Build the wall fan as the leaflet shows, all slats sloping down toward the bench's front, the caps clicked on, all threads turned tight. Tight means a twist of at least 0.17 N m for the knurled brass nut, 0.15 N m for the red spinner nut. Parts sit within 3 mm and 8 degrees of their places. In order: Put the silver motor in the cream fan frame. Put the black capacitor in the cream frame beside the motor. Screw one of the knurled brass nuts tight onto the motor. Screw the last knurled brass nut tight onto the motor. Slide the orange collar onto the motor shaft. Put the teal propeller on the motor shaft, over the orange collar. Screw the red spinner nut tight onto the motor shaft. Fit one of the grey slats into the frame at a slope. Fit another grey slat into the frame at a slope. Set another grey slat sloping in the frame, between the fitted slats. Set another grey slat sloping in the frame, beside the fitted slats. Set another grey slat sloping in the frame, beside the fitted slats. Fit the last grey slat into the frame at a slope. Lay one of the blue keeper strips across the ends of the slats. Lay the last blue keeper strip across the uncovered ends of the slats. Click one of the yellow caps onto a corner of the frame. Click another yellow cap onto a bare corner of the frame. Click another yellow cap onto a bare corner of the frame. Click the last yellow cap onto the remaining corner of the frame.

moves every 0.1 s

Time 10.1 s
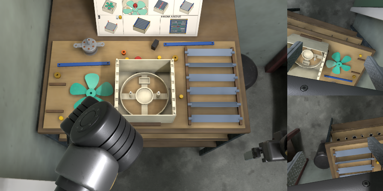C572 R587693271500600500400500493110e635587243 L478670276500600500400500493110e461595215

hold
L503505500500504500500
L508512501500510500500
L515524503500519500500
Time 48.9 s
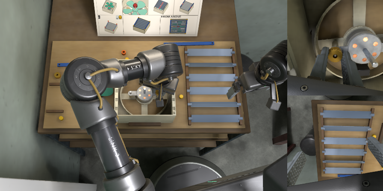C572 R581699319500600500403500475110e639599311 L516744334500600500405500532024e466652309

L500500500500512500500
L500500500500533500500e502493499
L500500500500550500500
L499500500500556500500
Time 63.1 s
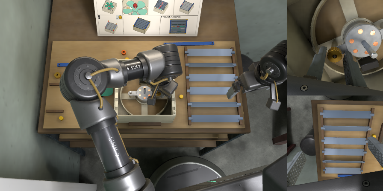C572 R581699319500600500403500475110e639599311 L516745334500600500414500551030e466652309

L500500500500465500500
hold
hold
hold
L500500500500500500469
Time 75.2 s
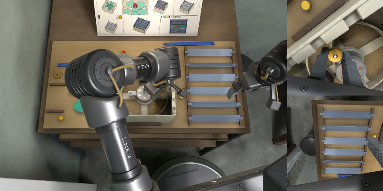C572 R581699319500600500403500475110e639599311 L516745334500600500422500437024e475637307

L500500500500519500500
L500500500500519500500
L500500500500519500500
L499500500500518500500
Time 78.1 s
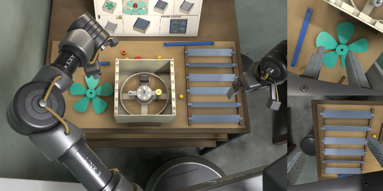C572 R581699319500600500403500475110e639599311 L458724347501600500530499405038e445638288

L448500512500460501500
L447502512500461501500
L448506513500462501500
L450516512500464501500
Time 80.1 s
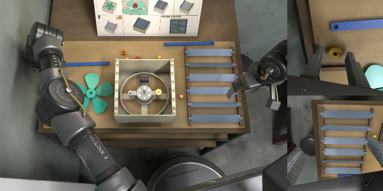C572 R581699319500600500403500475110e639599311 L418754356500600500597500474038e448670302

L501509500
hold
hold
L499500499500500500462
hold
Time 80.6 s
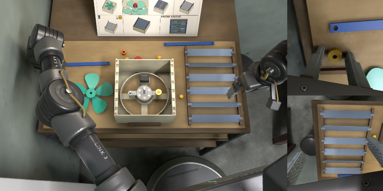C572 R581699319500600500403500475110e639599311 L418756356500600500597500474038e447672302

hold
hold
hold
L501499500
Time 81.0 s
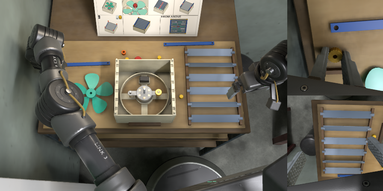C572 R581699319500600500403500475110e639599311 L418756356500600500597500474024e447672302

hold
hold
L500500500
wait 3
L500489500
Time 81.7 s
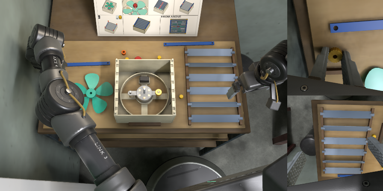C572 R581699319500600500403500475110e639599311 L418756356500600500597500474023e448672302

L501477499500499500500
L508463497500494500500
L517454495500489500500
L525451493500483500500
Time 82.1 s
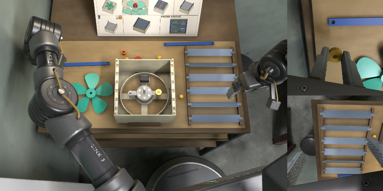C572 R581699320500600500403500475110e639599311 L421743355500600500598500482023e445662299

L530452490500479500500e490459479
L535456488500475500500e493458479
L540461487500472499500e498459481
L545470485499468499500e500467483
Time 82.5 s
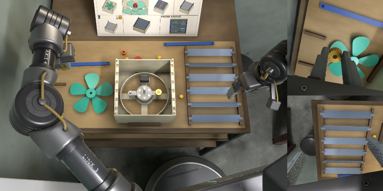C572 R581699319500600500403500475110e639599311 L434725351499600501599501515023e442646290

L550478484499465499500e501473486
L553488484500462499500e501481489
L555496483500460499500e503485493
L555500483499460499500e504491498
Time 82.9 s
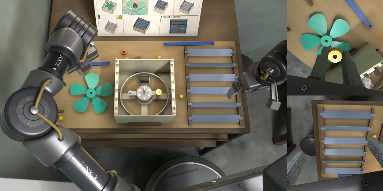C572 R581699319500600500403500475110e639599311 L455719345499600501578500562024e443637285

L555500483499460499500e509490502
L555502483499460499500e510493505
L554504483500461499500e511498509
L549513484500460499500e509508514
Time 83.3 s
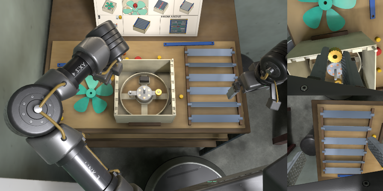C572 R581699319500600500403500475110e639599311 L477720338499600501533499594024e446634287

L542526486499461499500e508517518
L529540491499466499500e504526520
L517547495500472499500e502531519
L507540498500480499500e499527513
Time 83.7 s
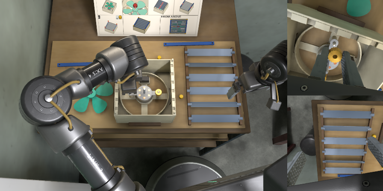C572 R581699319500600500403500475110e639599311 L490734334499600500485500599023e448643294

L502528499500488499500
L500513499500494500500
L500504499
hold
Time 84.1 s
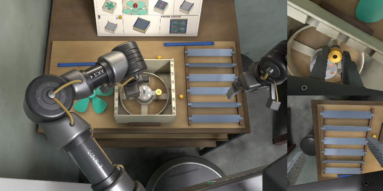C572 R581699319500600500403500475110e639599311 L490741334500600500474500596023e448648296

hold
hold
L500502500
L500503500
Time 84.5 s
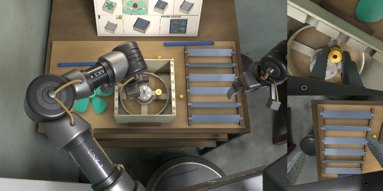C572 R581699319500600500403500475110e639599311 L490742334500600500474500597023e448649297

L500505500
L500506501
L500506500
L500505500
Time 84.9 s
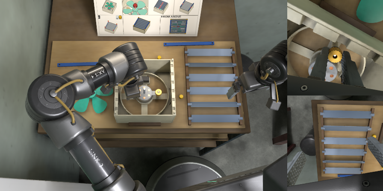C572 R581699320500600500403500475110e639599311 L490744334500600500474500597024e448650297

hold
L499501500
hold
hold
L499501500500521500500
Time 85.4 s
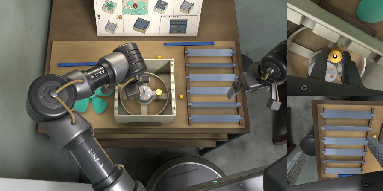C572 R581699319500600500403500475110e639599311 L490744334500600500474500597023e448651297

L499501500500543500500
L499501500500554500500e503492499
L499501500500556500500
L499501501500556500500
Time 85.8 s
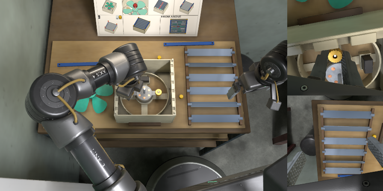C572 R581699319500600500403500475110e639599311 L490744334500600500548500588023e449648297

L499501501500556500500e504493500
L500501501500556500500
L500501501500556500500
L500501501500556500500e504492500
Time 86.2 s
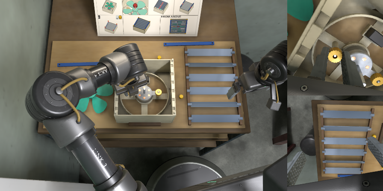C572 R581699319500600500403500475110e639599311 L490744334500600500596500527023e451646297

L500501501501556500500
L500501501501555500500
L500501500500555500500e499502500
L500501500500555500500
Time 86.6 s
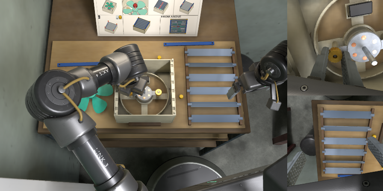C572 R581699319500600500403500475110e639599311 L490744334500600500587500451023e452644297

L500501500500555500500
L500501500500555500500e500502501
L500501500500556500500
L500501500500556500500
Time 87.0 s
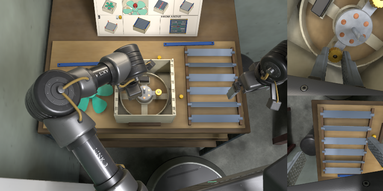C572 R581699319500600500403500475110e639599311 L491744334500600500528500404023e452644297

L500501500500555500500
L500501500500555500500e497505500
L500501500500555500500
L500501500500555500500
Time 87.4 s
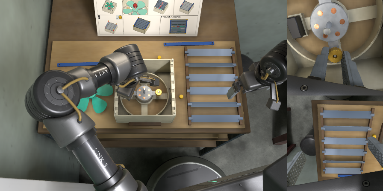C572 R581699319500600500403500475110e639599311 L491744334500600500452500412023e451644297

L500501500500552500500
L500501500500534500500
hold
L500501500500502500500
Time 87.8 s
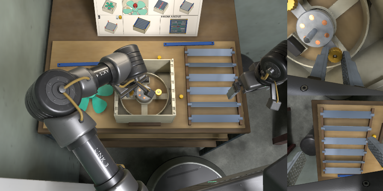C572 R581699319500600500403500475110e639599311 L490744334500600500422500437023e452643297

hold
hold
L500501500500500500510
L500501500500499500507
L500501500500499500500
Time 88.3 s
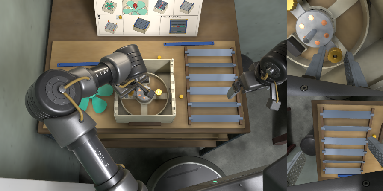C572 R581699319500600500403500475110e639599311 L490745334500600500422500438033e452643297

hold
L500499500500488500500
L500499500500468500500
L500500500500451500500
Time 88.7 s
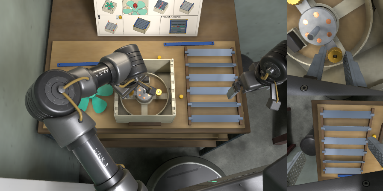C572 R581699319500600500403500475110e639599311 L490745334500600500430500429030e452644297

L500501500500445500500e497505500
L500500501500445500500
L500499500500445500500
L500500500500444500500
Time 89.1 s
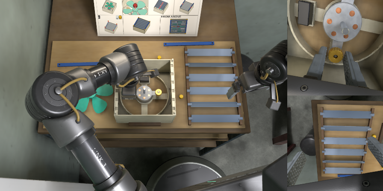C572 R581699319500600500403500475110e639599311 L490745334500600500507500400030e450647297

L500500500500444500500
L500500500500444500500e497505500
L500500500500444500500
L500500499500445500500
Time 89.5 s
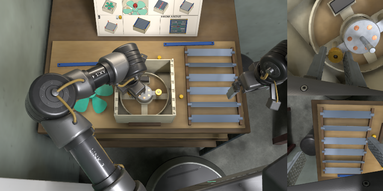C572 R581699319500600500403500475110e639599311 L490745334500600500576500435030e449650297

L500500500500445500500
L500500500500445500500
L500500500500444500500e499505501
L500500500500444500500
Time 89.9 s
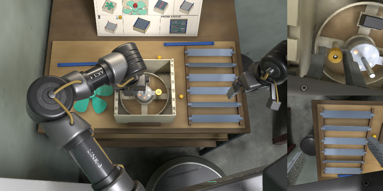C572 R581699319500600500403500475110e639599311 L490745334500600500600500508030e447653297

L501500500500444500500e500499500
L500500499500445500500e502495500
L500500500500445500500
L500500500500445500500
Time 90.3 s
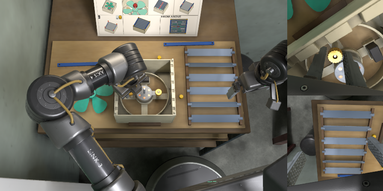C572 R581699319500600500403500475110e639599311 L490745334500600500572500569030e447652297

L500500500500444500500e499504500
L500500500500445500500e503494500
L500500500500445500500
L501499500500444500500e500499500
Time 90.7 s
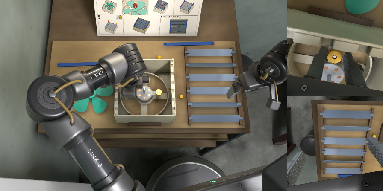C572 R581699319500600500403500475110e639599311 L490745334500600501492499600030e447652297

L500500499499444500500
L500500500500445500500e501498500
L500500500500444500500e500495499
L500499500500445500500
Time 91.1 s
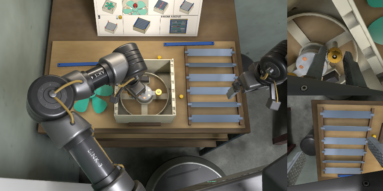C572 R581699320500600500403500475110e639599311 L490745334500600500424499565030e448652298

L500499500500445499500
L500500500500456499500
L499501500500477500500
L500500500
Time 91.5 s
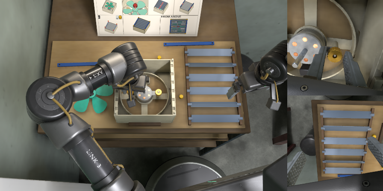C572 R581699319500600500403500475110e639599311 L490745334500600500401500511030e447655297

hold
hold
hold
L500500500500500500469
